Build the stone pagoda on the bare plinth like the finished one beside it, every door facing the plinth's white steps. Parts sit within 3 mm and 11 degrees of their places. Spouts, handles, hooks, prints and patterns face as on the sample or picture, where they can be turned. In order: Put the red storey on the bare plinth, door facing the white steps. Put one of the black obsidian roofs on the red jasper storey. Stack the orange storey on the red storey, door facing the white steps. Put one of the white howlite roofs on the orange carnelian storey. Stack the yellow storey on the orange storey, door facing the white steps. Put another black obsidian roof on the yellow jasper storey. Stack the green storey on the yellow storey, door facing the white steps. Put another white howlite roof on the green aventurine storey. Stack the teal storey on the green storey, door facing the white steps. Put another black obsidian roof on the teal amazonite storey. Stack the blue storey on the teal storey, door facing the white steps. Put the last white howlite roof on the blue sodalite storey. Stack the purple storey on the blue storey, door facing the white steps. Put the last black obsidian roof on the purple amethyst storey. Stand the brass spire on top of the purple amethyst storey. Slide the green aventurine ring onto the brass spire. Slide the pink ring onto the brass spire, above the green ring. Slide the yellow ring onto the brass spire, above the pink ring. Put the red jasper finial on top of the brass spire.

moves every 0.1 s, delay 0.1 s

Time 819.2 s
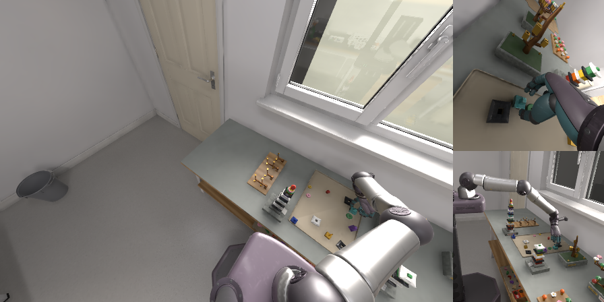C552 R683715313500600500561500421040t515519625i524574626m506574625r490540566l478539560e624613272

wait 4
R500494499
R500490499500497500500
R501490498500487500500
R501495498500477500500
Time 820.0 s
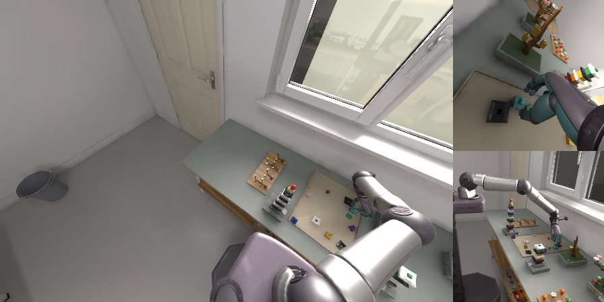C552 R683714313500600500561500421040t515519625i524574626m506574625r490540566l478539560e624612271

R501502497500479500500
R499507498500486500500
R499507499
hold
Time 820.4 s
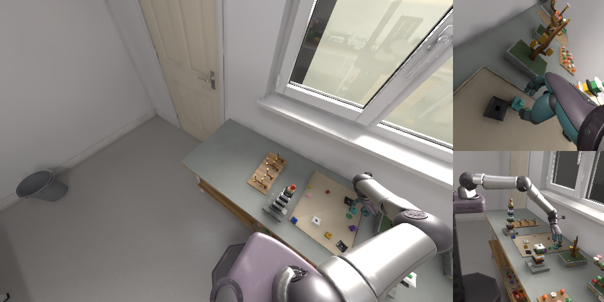C552 R684714312500600500577500436040t515519625i524574626m506574625r490540566l478539560e626607268

hold
hold
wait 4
R500505499
R500511499
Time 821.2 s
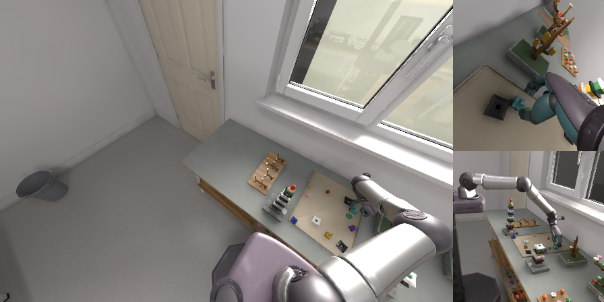C552 R684715312500600500577500437040t515519625i524574626m506574625r490540566l478539560e626608268

R499519499
R499523500t500505500i500494500m500495500
R499521499
R499516500t500505500i500494500
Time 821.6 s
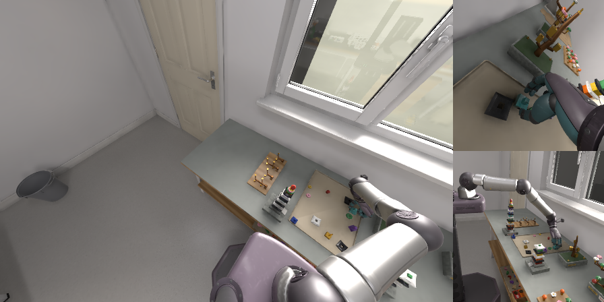C552 R684722312500600500577500437033t515523625i524570626m506571625r490540566l478539560e625613269

Rt500505500i500494500m500495500
Rt500500499i500494500
Rt500501499i500498499m501500500
Rt501509498i499496499m500498499r500500499l501500499
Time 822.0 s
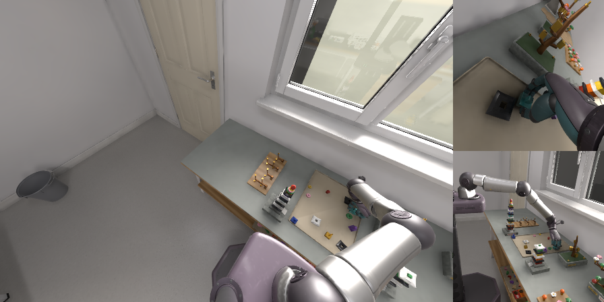C552 R684724312500600500577500437030t515522624i524566626m506568625r490540566l478539560e625615270

Rt502518496i499494498m500496498r500500497l501500497
R500499499t502521495i499491498m499492498
R500495499i499490497m500492497r500500497
R500489499r500500497l501500498
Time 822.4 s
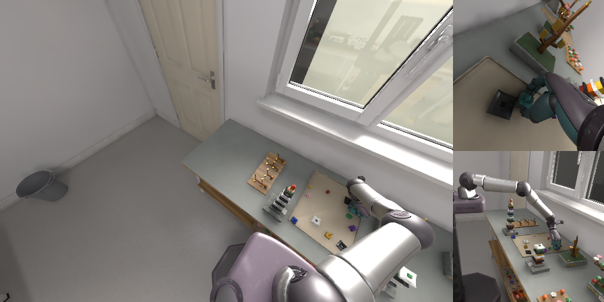C552 R684724312500600500577500437027t515525624i524567626m506568625r490540563l479539557e625615270

R500479499l501500498
R499471499r500500497l500500498
R500471499r500500497l500500498
R499476499
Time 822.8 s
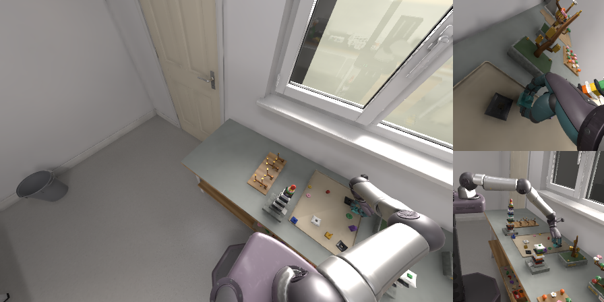C552 R684718312500600500577500437027t515525624i524567625m507567625r490540560l479540555e626611268

Rr500501497l500501498
hold
R499497499
Rr500501499l500501498
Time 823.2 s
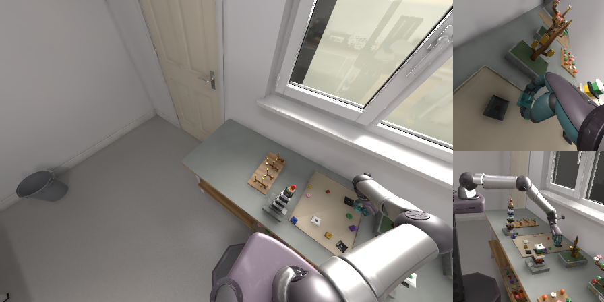C552 R684713312500600500577500437027t515525624i524567625m507567625r490541557l478540552e626606267

hold
hold
R499494498r499502499
R499487495
R498476485500499500500
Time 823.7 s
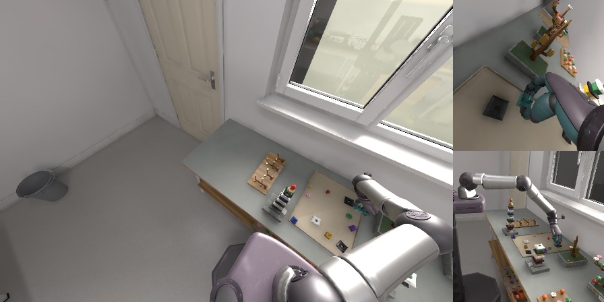C552 R684712312500600500577500437027t515525624i524567625m507567625r490542556l478541551e626605266

R498467475500495500500
R498463465500486500500
R497462459500476499500
R496465456500468500500
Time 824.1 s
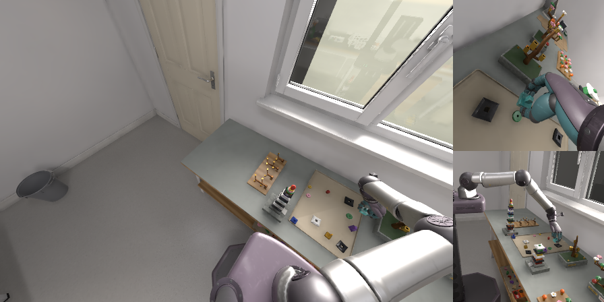C552 R683704306500600500580500441027t515525624i524567625m507567625r490543556l478541551e627595260

R495468455500464500500
R495470455500463500500
R495472454501462500500
R495472454501462500500
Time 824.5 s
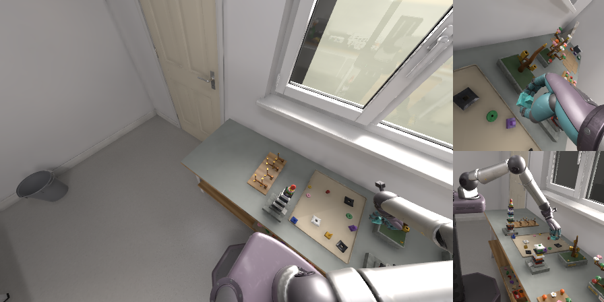C552 R683692291501600500598499479027t515525624i524567625m507567625r490543556l478541551e625574239

R495473454501462500500
R495472454500462500500
R495473454500462500500t503519495m499492497
R495474453500462500500
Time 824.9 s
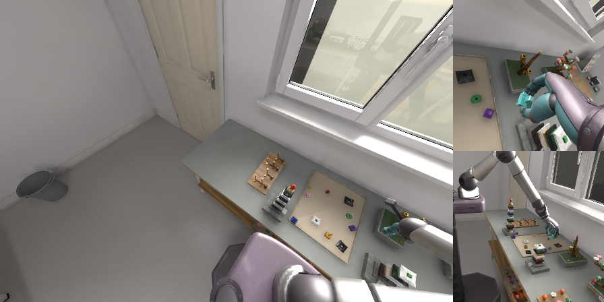C552 R681685278500600501599499516027t515525624i524567625m507567625r490543556l478541551e620565226

R495475453501462500500
R495477452501462500500
R495479451501464500500e484486485
R494484450501471501500
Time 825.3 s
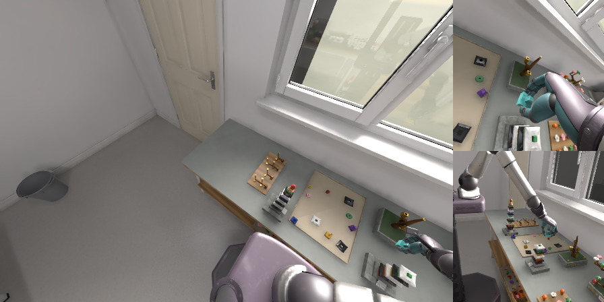C552 R680677263501600501583499556027t516525624i524567625m506567625r490543556l478541551e612556217

R494490452501479501500
R495499459
R496506468
R497509479500498500500
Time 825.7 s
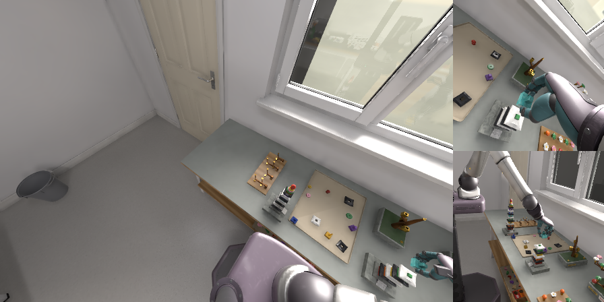C552 R679673246499600501564499577027t516525624i524567625m506567625r490543556l478541551e608554210

R498509488
hold
hold
hold
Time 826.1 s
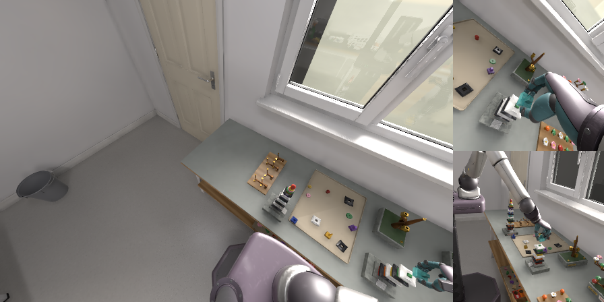C552 R678676242500600501563499577027t516525624i524567625m506567625r490543556l478541551e609556207

hold
hold
hold
hold
hold
R498499500
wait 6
R499504500499500501500
R499510499498500502500
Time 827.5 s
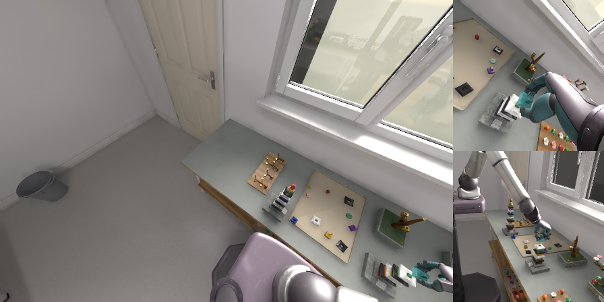C552 R678676242499600501563499577027t516525624i524567625m506567625r490543556l478541551e609556208

R499516499497500502500
R498519499t501519495
R498516499499500501500
R498511499
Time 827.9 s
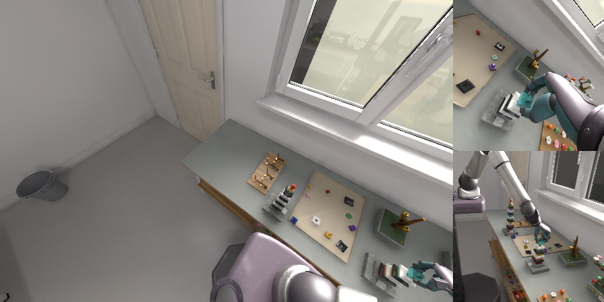C552 R678681242497600499563503577027t515525624i524567625m506567625r490543556l478541551e611558209

R499506499
R499504499
R498504499
R498504499
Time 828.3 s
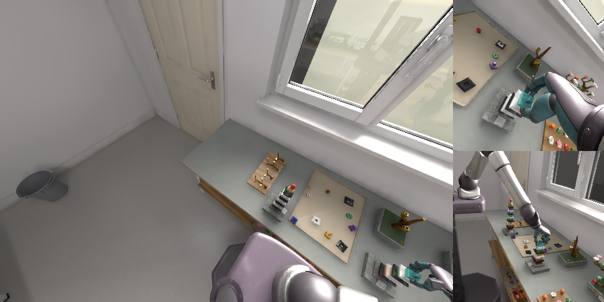C552 R678684241497600499563503577027t515525624i524567625m506567625r490543556l478541551e613561208

R498503500
hold
R499501500
hold
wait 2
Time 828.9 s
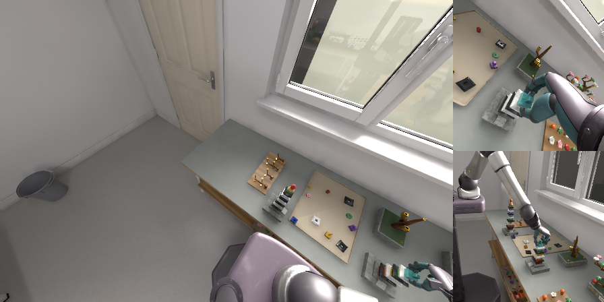C552 R678685241497600499563503577028t515524624i524567625m506567625r490543556l478541551e613562207

Rt501510498i499495499m500496499
Rt499500500i500499500m500499500
Rt500498500i500502500m500502500
Rt500496500i500504500m500504500
Rt500496500i500505500m500505500
hold
Rt500499500i500503500r500498504l500500503
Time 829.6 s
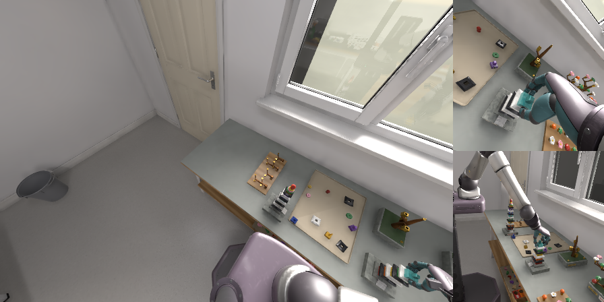C552 R678685241497600499563503577036t515520624i524571625m506572625r490543556l478541551e613562207

Ri500502500m500501500r500499504l500499503
Rr500498507l501498506
R499498500l501499503
Rr500500504
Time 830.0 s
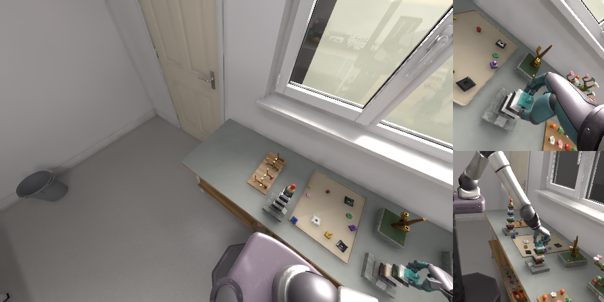C552 R678685241497600499563503577038t515520624i524574625m506573625r490541562l478540556e613562207

Rm500501501r500500502l500500502
R498496500r500500502
R498490500
R498480500r500500502l500500502
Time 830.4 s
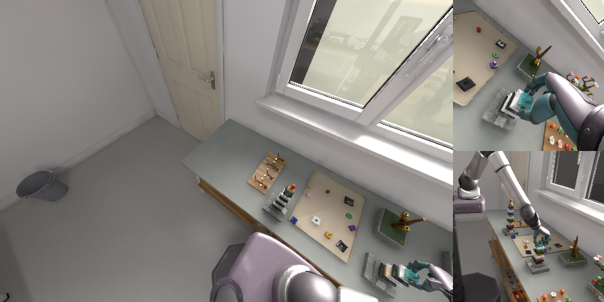C552 R678684241497600499563503577039t515520624i524574625m506574626r490541565l478540558e613561207

R499469500l501500501
R499466504t500492500i500508500m500508500l501500501
R500469510
R500480523500499500500
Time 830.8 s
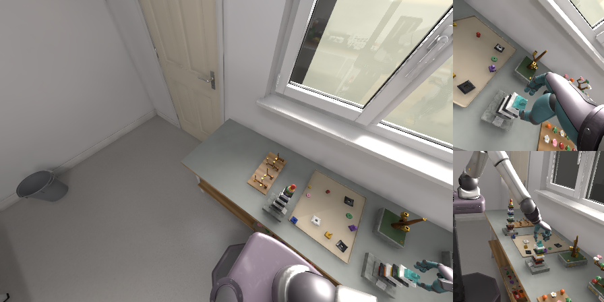C552 R678675242497600499563503577050t515515625i524579626m506580626r490541566l479539559e609555211

R502493540500498500500
R503507557500498499500
R504518570500497499500e520515534
R505526577500497499500e525522538
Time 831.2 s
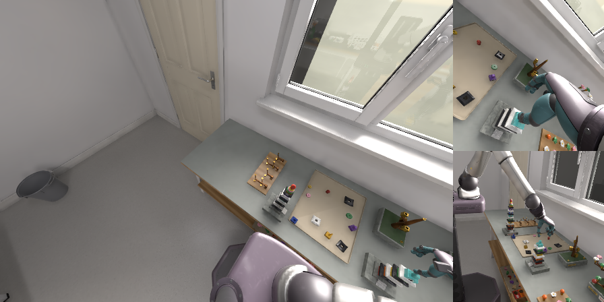C552 R679674255497600499562503578055t515512624i524581625m506582626r490541566l479539559e610554216

R505530579500497499500e527528541
R505532580501497499500e526532543
R504533580501497498500
R504534580501496498500
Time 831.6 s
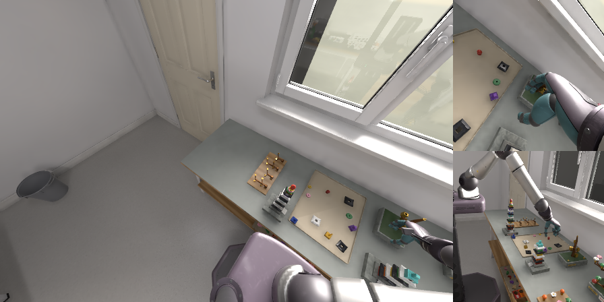C552 R681685283498600499559502581055t515512624i524581625m506582626r490541566l479539559e620565233

R504534580
R504535577501497499500
R504537573501497499500
R503538564
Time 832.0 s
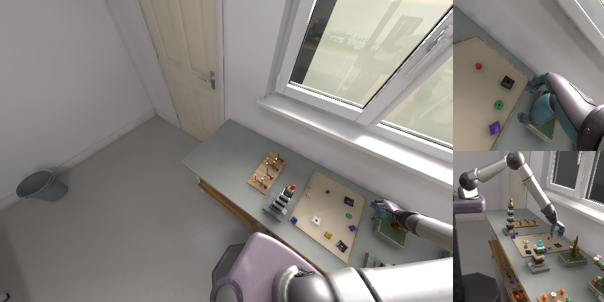C552 R683695305499600499556501583055t515512624i524581625m506582626r490541566l479539559e624574246

R503538555500498499500
R502536542
R501533529500499499500
R500528518
